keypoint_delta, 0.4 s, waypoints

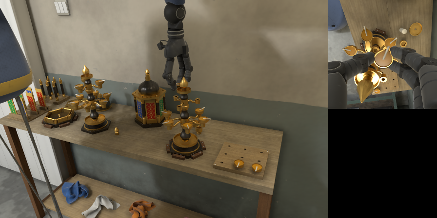R 33 374 991, 1 100 -1, 65 0 76, 25, tips 0 -25 176, 15 22 177, -15 23 178. Camera 643, -3 44 90, 100 6 0

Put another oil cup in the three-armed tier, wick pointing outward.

R486505487512501511493501487t500512496i500490497m500490497
